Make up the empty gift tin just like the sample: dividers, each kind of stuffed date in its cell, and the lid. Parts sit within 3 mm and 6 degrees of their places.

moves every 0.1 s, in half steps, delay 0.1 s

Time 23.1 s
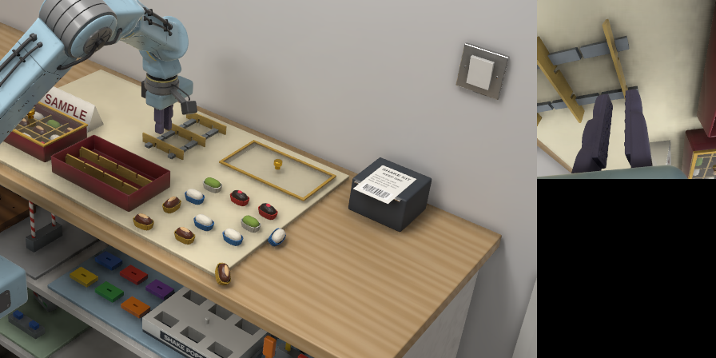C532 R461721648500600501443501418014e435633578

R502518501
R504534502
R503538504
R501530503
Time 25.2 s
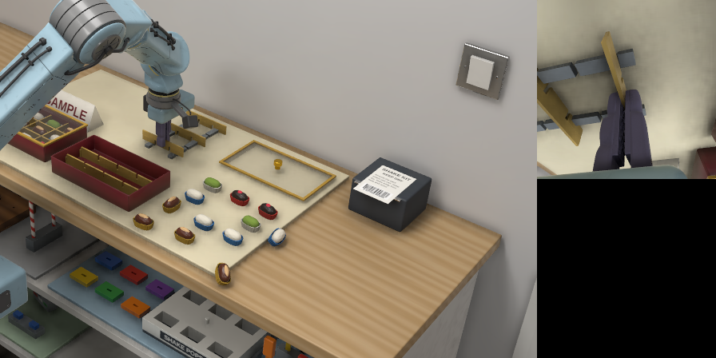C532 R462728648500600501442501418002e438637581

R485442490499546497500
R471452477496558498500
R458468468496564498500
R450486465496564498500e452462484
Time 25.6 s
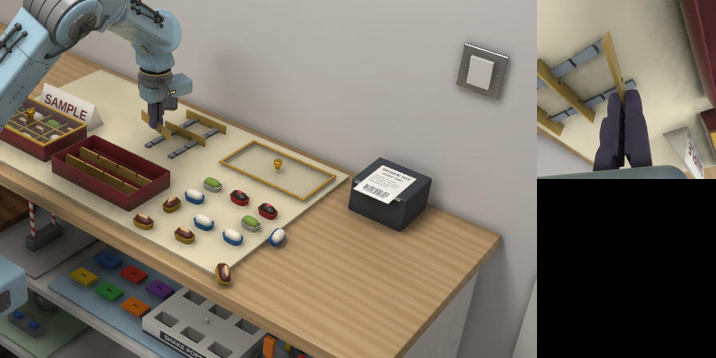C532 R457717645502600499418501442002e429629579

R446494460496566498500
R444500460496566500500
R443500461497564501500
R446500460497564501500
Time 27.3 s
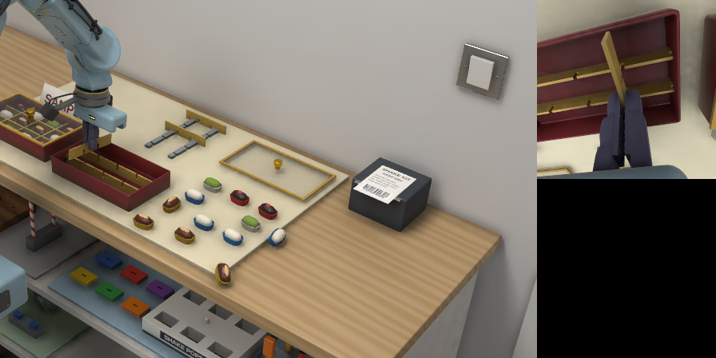C532 R429720624495600494418500558002e403614573

R503508504504500497500
R501506503509500495500
R500508500510500494500
R500512500507500495500
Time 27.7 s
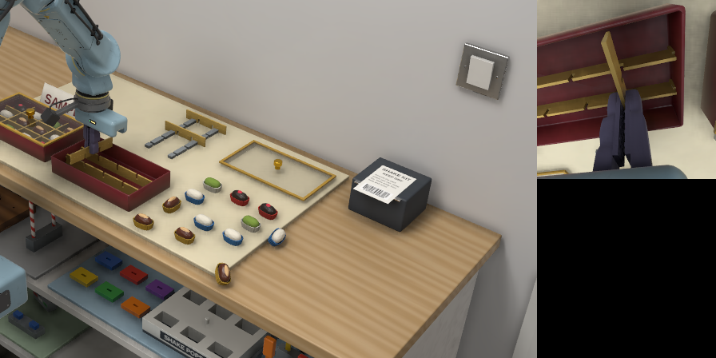C532 R429722624497600497418499558002e404614574

R498516499504500495500
R498516499
R500516500
R501514498
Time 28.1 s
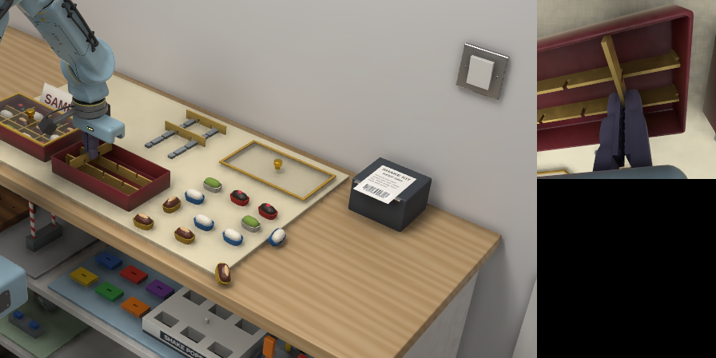C532 R429725624500600501418499558002e404614574

R501512498
R500506500
hold
hold
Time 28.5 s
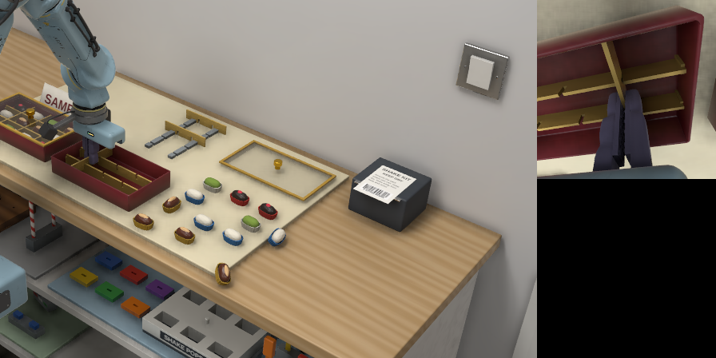C532 R429728624500600501418499558002e406615575

hold
R500506500
R500510500
R500512500
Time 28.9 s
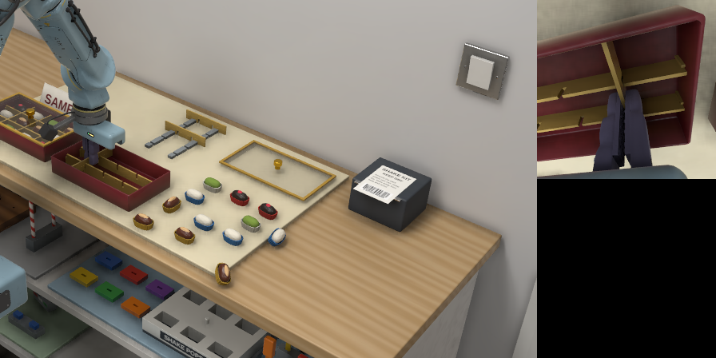C532 R429729624500600501418499558002e407615576

R500508500500500500510
R500504500500500500508
R500502500
hold
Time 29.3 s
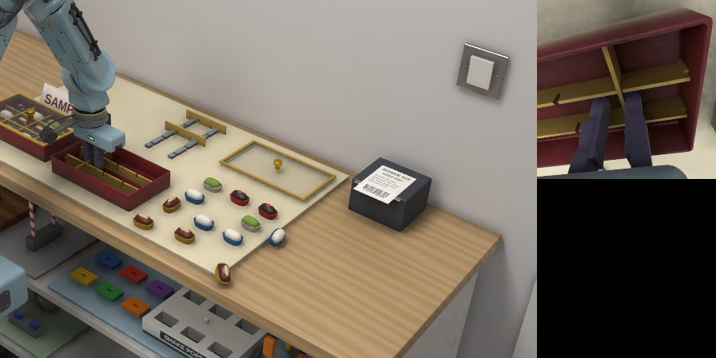C532 R429730624500600501418499558016e407616576

hold
hold
hold
hold
R499476502
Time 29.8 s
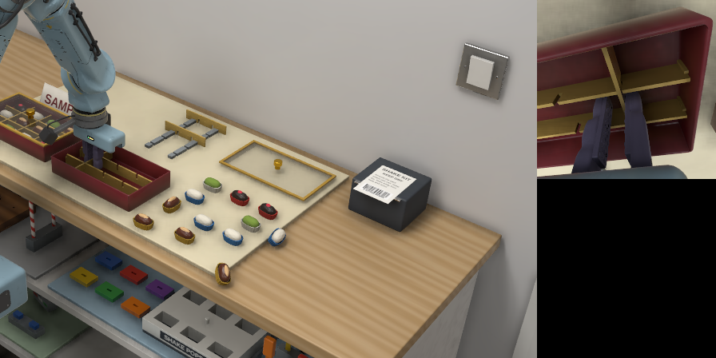C532 R429730624500600501418499558014e407616576

R500452504500496500500
R512438512500478500500
R530442526500456500500e502498479
R551460542500442500500
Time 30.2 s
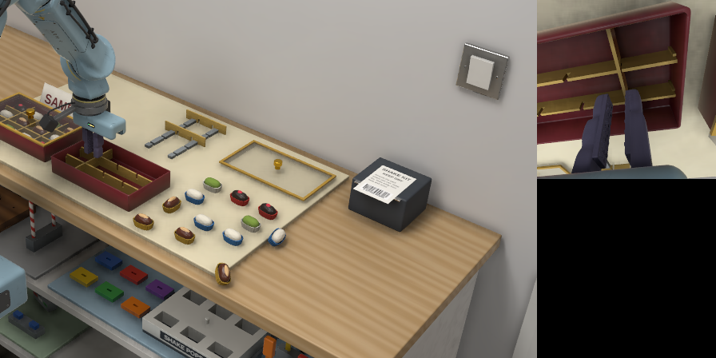C532 R431720627500600501412500548014e404613572

R563484553500436500500
R569498560500434500500
R569500560500434500500
R569500560500434500500
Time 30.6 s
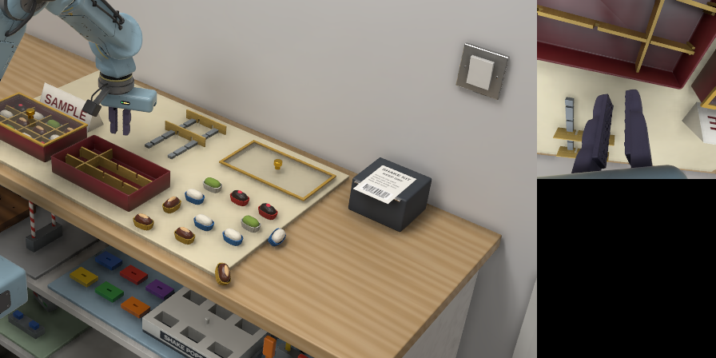C532 R444716638500600501400500502014e418621576

R571502561500432500500
R571502561500432500500
R569502560503434499500
R567506559503436499500
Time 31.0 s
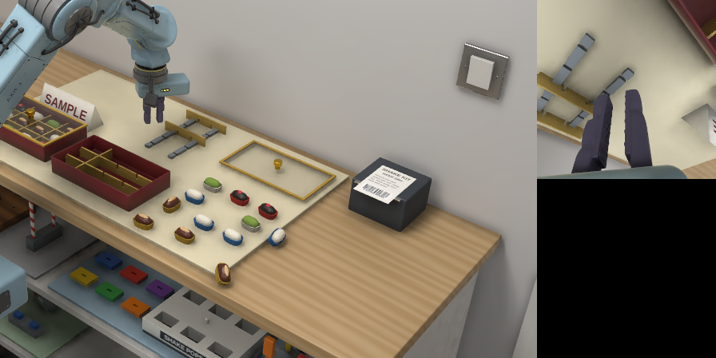C532 R459716651500600500412500453014e432632583

R563512553500438500500
R546522538500450500500
R528528525501462498500
R513518511501480498500
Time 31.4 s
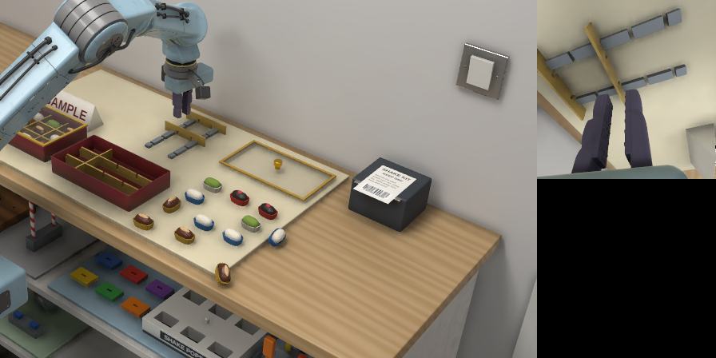C532 R470719661500600500436500423014e439641589

hold
hold
hold
R499518502
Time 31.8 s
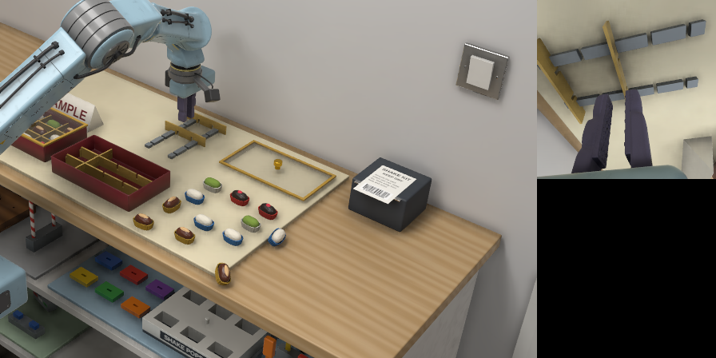C532 R471721662501600501443501418014e440644591

R499532502e515516501
R501538503500498500500
R504532502
R501524503
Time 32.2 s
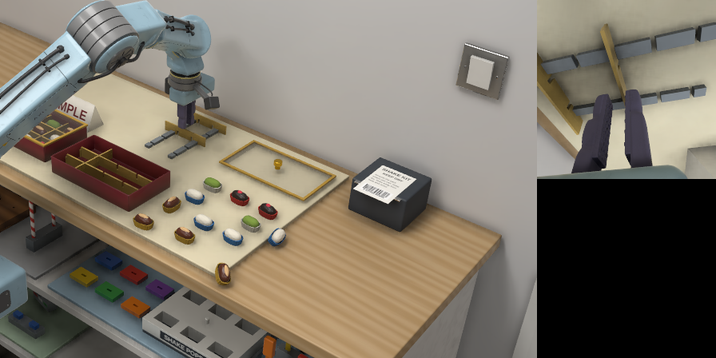C532 R472728663501600501443501418014e443647591

R501518503
R502510501
R502506501
hold
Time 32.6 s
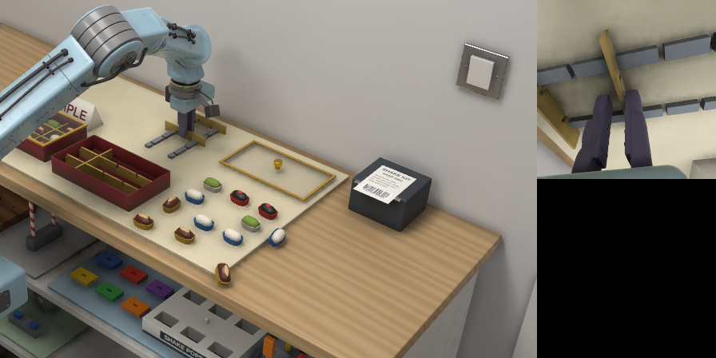C532 R472731663501600501443501418014e444648592

hold
R500500500500500500486
hold
hold
hold
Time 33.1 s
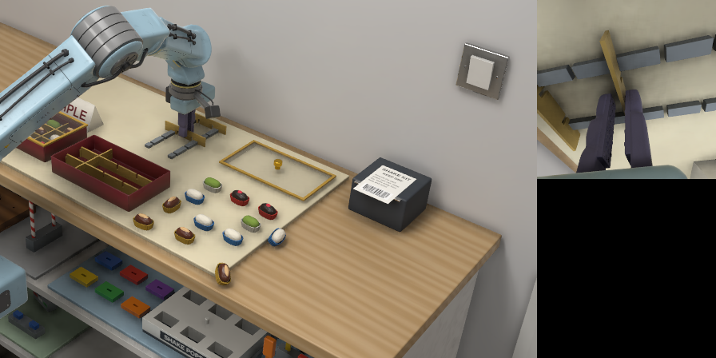C532 R472731663501600501443501418007e444648592

hold
hold
hold
hold
R500476500
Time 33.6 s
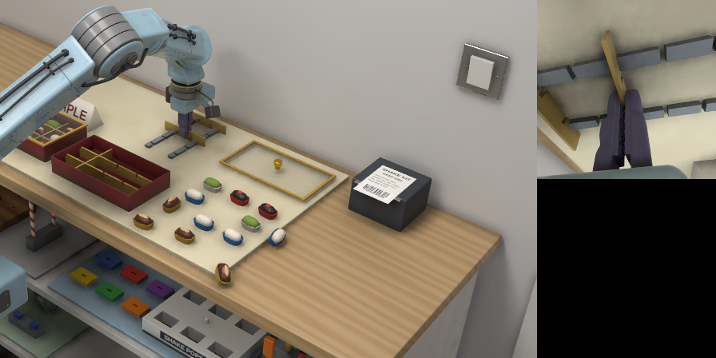C532 R472731663501600501443501418002e444648592

R498452499500504500500
R491434487500526500500
R481434471498548499500
R464452449496562498500
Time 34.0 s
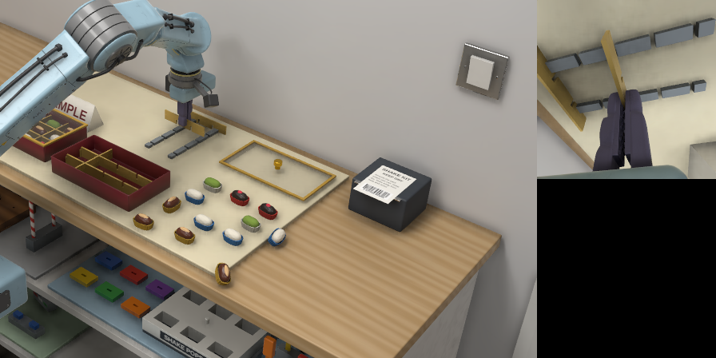C532 R471721661501600501433501426002e438640589

R452476434496566498500
R448492428496564498500
R445496425496566500500
R445500425496566500500e449454462
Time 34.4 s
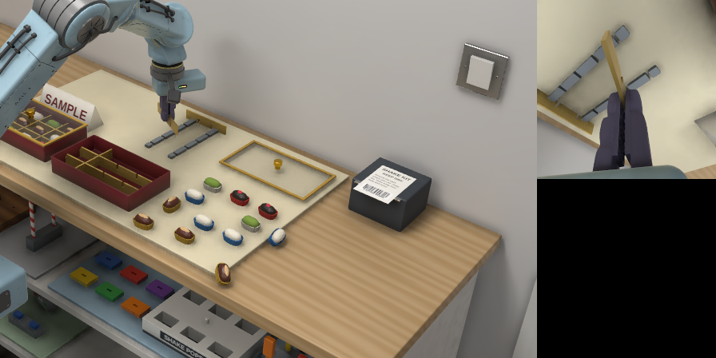C532 R461716647502600498406501466002e427627580

R449502426496566500500e450458465
R445500425496566500500e445458467
R445500426495566502500
R447502430496564503500
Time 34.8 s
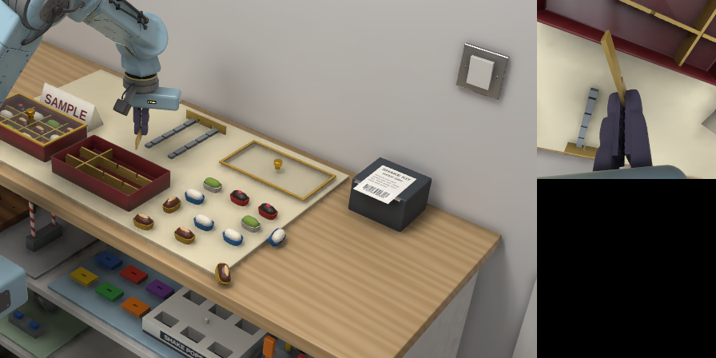C532 R449716630500600495401500516002e415618572

R451506432496560503500
R463516449496548503500
R477524469497534501500
R490518488497518501500
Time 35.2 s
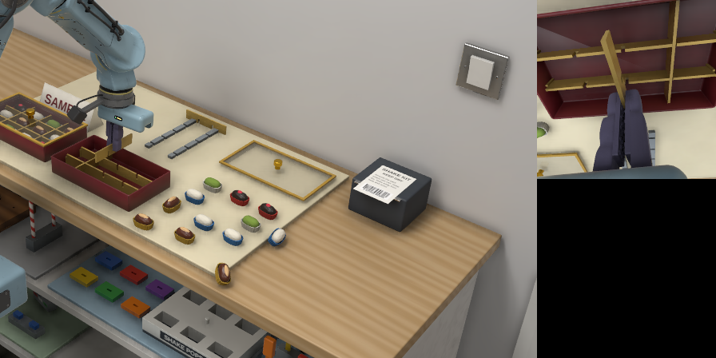C532 R440718618495600494416499554002e407614569

hold
hold
R500500500
hold
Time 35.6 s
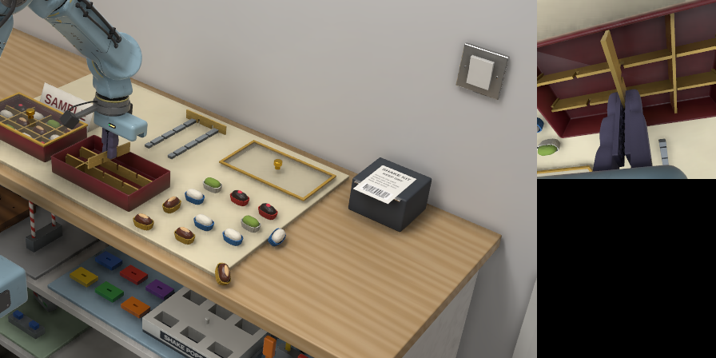C532 R439720617495600493418500558002e407614569

R502506501
R502514501502498501500
R504514502503498499500
R503508504504500497500
R501506503507500495500
